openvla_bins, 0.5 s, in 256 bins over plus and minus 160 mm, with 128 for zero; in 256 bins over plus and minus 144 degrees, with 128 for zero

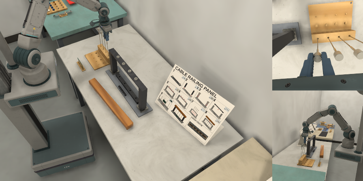R -210 -372 1584, -1 63 78, -52 -67 53, 16. Base. Camera 1220, 0 -63 -77

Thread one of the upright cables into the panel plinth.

131 89 78 128 127 127 16 128 128 128
